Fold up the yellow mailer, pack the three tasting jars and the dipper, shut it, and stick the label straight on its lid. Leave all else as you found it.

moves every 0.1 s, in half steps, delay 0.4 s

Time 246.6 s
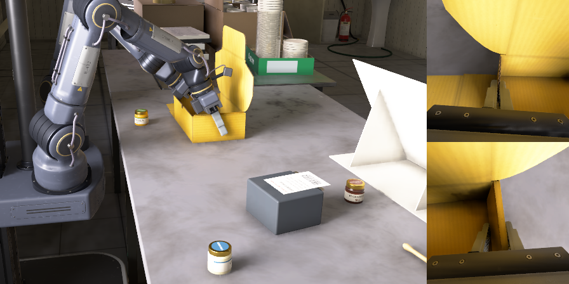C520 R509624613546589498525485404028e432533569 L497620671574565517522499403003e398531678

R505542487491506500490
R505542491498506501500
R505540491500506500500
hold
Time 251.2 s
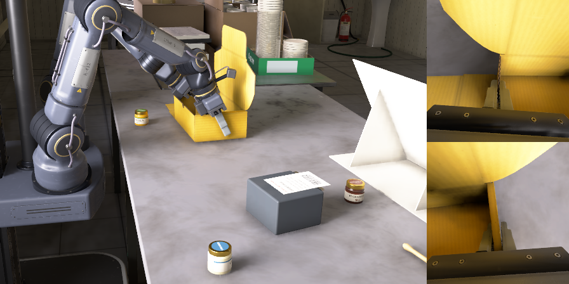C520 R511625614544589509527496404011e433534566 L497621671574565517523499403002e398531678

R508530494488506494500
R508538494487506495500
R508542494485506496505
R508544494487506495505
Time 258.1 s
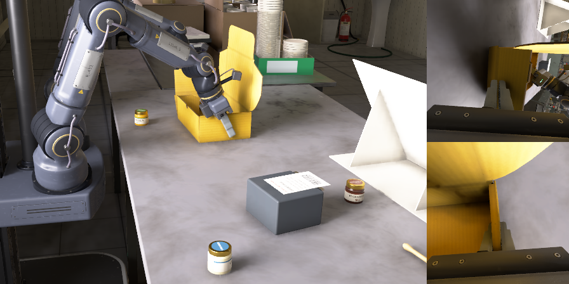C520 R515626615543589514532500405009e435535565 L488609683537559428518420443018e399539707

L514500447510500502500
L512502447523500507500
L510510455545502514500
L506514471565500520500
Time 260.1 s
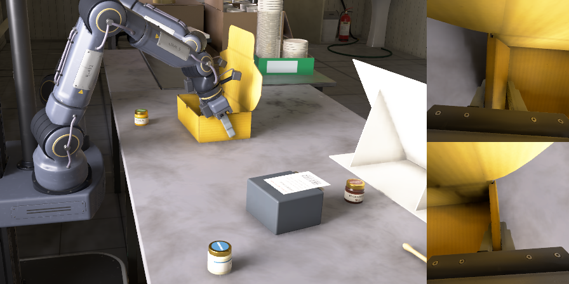C520 R515626615543589514532500405009e436535565 L493627666514599504530500405029e415537677

L518498523519500480500
L524494522524500466500
L527488518523502460500
L523486516520502464491e471486467
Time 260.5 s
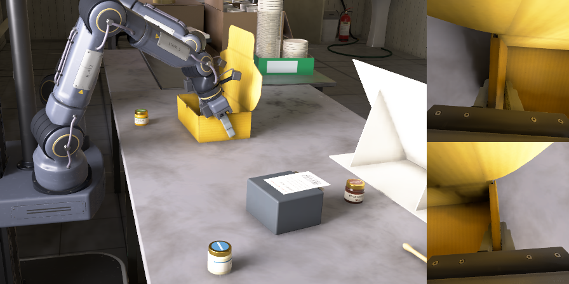C520 R514626615543589514531500405009e436535565 L493628667514599504530500404022e415537677

L514490511512500479491e482492473
L506496504506498490494e496498482
L504498503505498496494
L502500504505498497495
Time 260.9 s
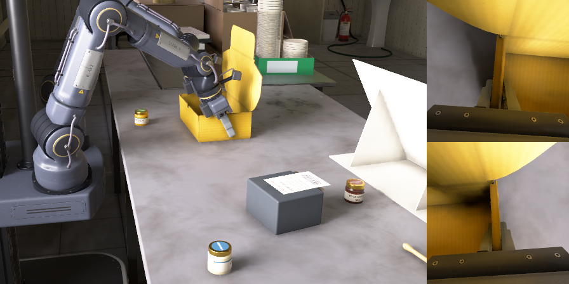C520 R515626616543589514530500405009e436535565 L497626671536592516529505404015e409534674

L502500504508498498495
L502500504508496498495
hold
hold
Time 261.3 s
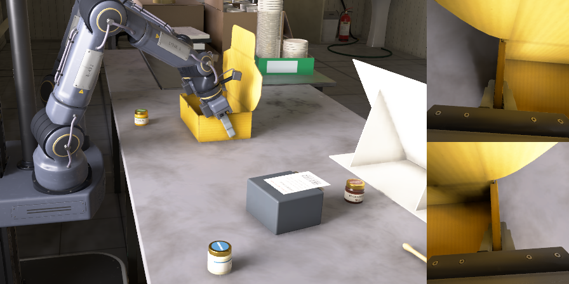C520 R515626616543589514530500405009e436535565 L498625671541590516529504404010e408533673

L502506504508498498505
L503514505
L503522505511496499500
L501528506513496500500
L501534506513496500505
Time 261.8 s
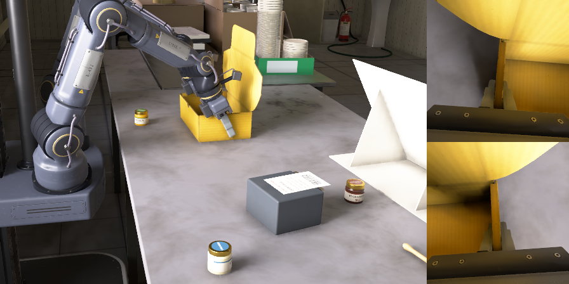C520 R515626616543589514530500405009e436535565 L498626671541590516528504404010e408533674

L502540508514496502505
L502540508513496500505
L502540508513496498514
L503538512521496497500
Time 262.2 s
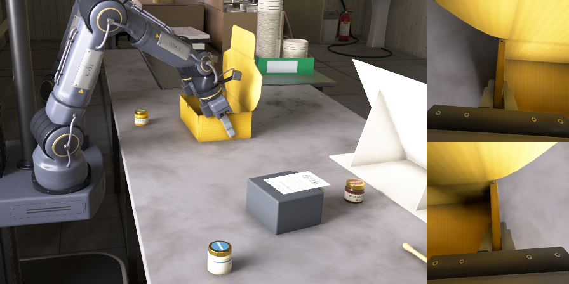C520 R515626616543589513530500405009e436535566 L498627671542589517528505404012e409533672

L505534515527496496500
R502500499500500500500 L502500499498500501500
hold
L505502502
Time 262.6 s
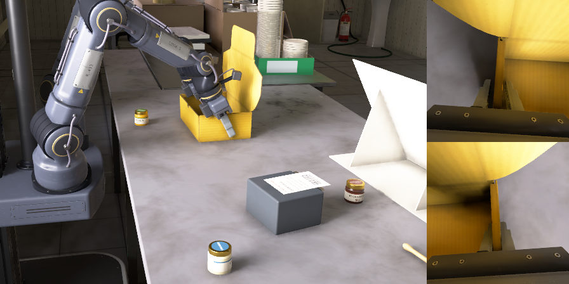C520 R515626616543589513530500405009e436535566 L498627672541589521527510404026e409534671

hold
hold
L508498503500498491497
R493500499 L513492505498500487500
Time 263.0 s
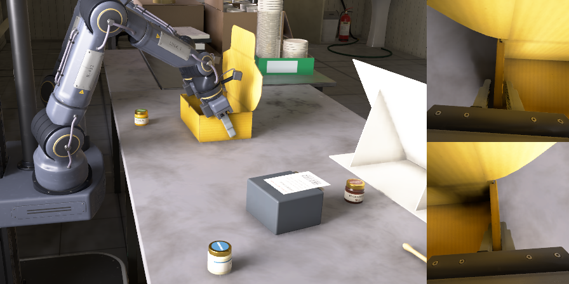C520 R515626615543589513530500405009e436536566 L499627671539590518527508404026e409534672

R473500495500502500500 L497494504500502491500
R456500492500506500531 L477498498498506496514
R462500494 L476500496
L488500499
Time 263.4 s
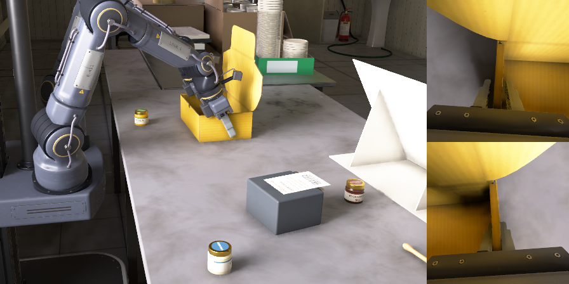C520 R515626615543589513529500404009e436535566 L500626672543589518527507404026e409534672

hold
hold
hold
R495492498 L496492500
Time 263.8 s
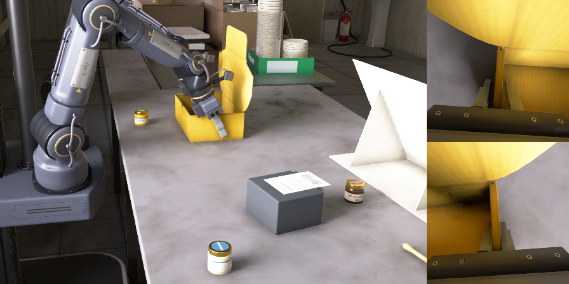C520 R509626614544589512526500404019e431534564 L497626671545588516524505403040e405532674

R480456496 L477456493499500498500
R463414493500502500500 L457416485496500497500
R453388490502504499500 L444392480494500496500
R456394483500506500532 L442398481493502499532
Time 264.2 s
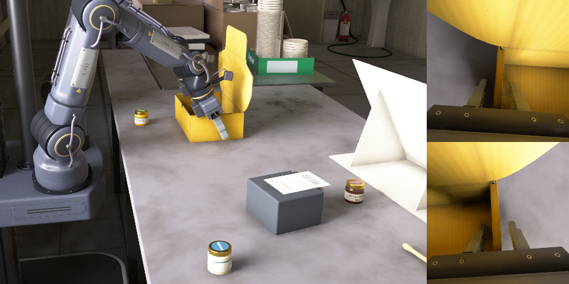C520 R509626614543589512527500404040e431534564 L497626671544588516525505403040e405532674

R473418449500512500500 L428424475495514504500
R490444410500520500500 L409454464500528509500
R499474378501526502500 L394484456502536513500
R500488367501528502500 L385500451502540514500
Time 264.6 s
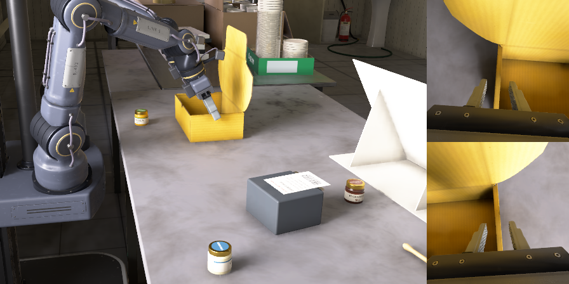C520 R501606612544589511524500403040e419532555 L487607668546588513524501403040e389529682

R498496363499528503500 L381508451502544514500
R497496361498528501500 L378508450502544514500
R497494360498528501500 L375510449501544515500
R498494363500528500500 L384510454501540515500
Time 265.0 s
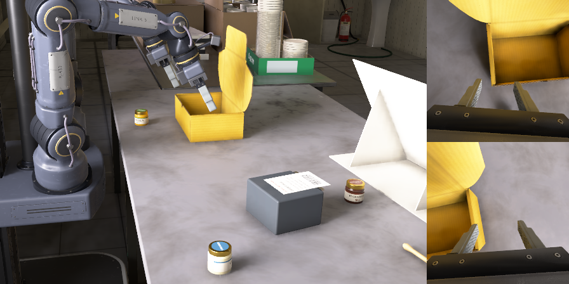C520 R500599589545589504508501400072e409533545 L466601659541591503501503400072e375531695

R499494360501530502500 L422506471501528511500
R498496359501530502500 L468502489
R498498363498528501500
R497500361498530501500
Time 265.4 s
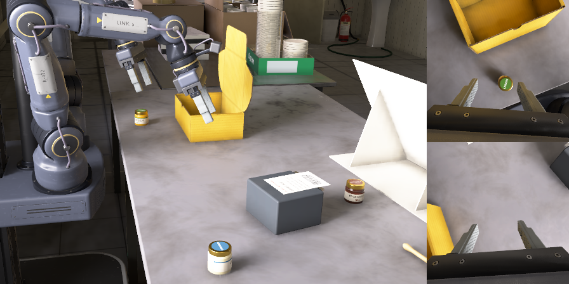C520 R500598561544590496488501401072e400534540 L442603649532595493471502404072e366536705

R497504361498530501500
R497508366500528500500
R497508364500528500500
R497508361501530502500
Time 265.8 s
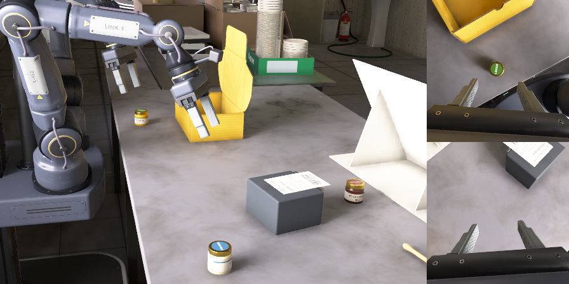C520 R500597531541590487467501405072e398534541 L438603648529595491466502406072e365537706

R497508366499528503500
R497510364498528501500
R497508364498528501500
R497508364500528500500
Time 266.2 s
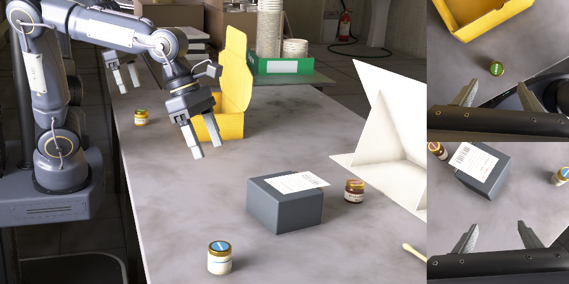C520 R499599503536591480449501414072e407533544 L438603648529595491466502406072e365537706

R497508361500530500500
R496510373498528501500
R497506419
R497502470499506498500
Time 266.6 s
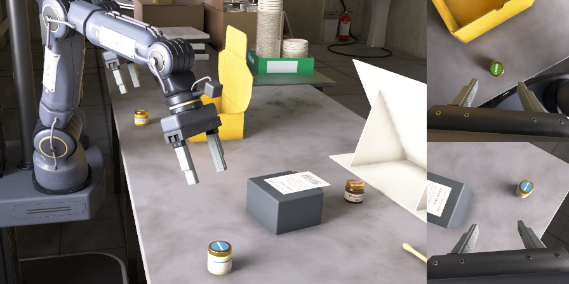C520 R499601474530591473432500426072e427537545 L438603648529595491466502406072e365537706

L496500502
hold
R499498503
hold
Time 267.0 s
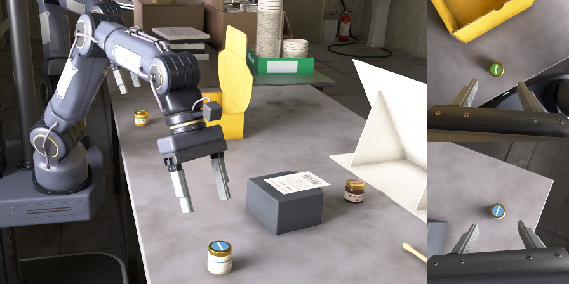C520 R499603456526592469424500435072e439545539 L438603647529595491466502406072e365537706

R499496503
R500494504
hold
hold
hold
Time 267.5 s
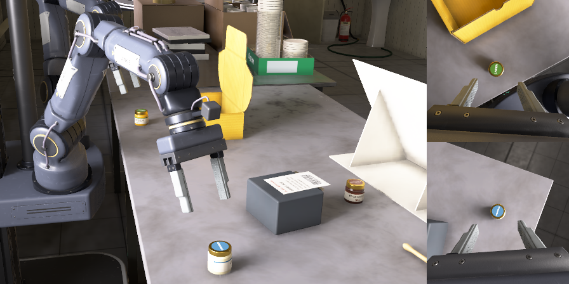C520 R499603457527591469424500436072e439544539 L438603647529595491466502406072e365537706

R505538487 L512536501498500501500
R514576473 L524572499496502502500
R523598465501502502500 L531592496
R525590468e550548474 L528588493
R516566477e536538483 L518566496
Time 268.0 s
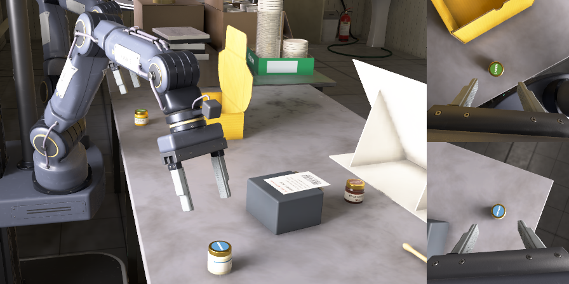C520 R499603457527591469424500436072e440545538 L438604647529595491466502406072e366536705

R507536488 L508538498
R501512497 L500516500
hold
R498498501
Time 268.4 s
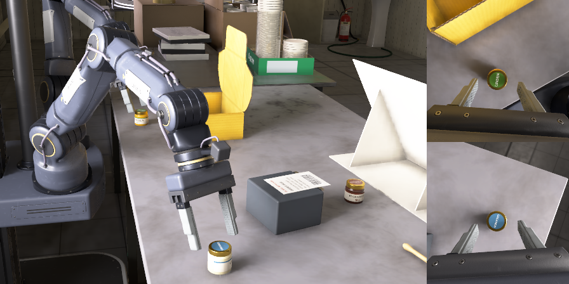C520 R504622450525592469423500436072e449554533 L445622646528596490465500406072e374531696

R498498501500500500460 L498498501500500500460
R498498501500500500460 L498498501500500500460
R498498501500500500460 L498500501500500500460
R498496501
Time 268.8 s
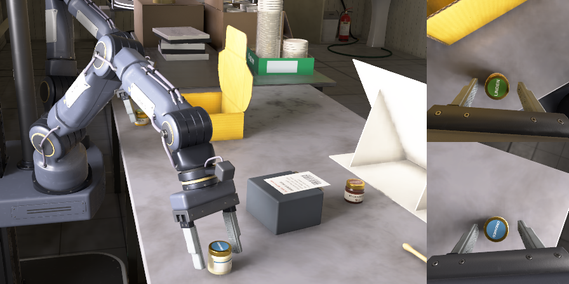C520 R505625449526592469423500436072e449556532 L445625646528595490465500406072e375531695

R498496501500500500472 L498500501500500500460
hold
hold
hold
hold
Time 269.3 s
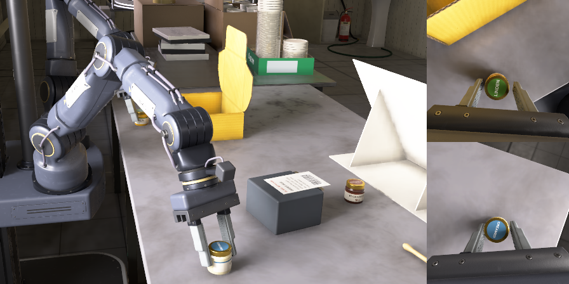C520 R505625449525592469423500436041e450556532 L445625646528595490465500406041e375531694

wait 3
R493448521499496498500 L503444505500498500500
R488404548499492498500 L514392511500494500500
R491404591499482498500 L552380520497486499500
R501448622501474502500 L591406523500480500500
R507476639501468502500 L620428524500476500500
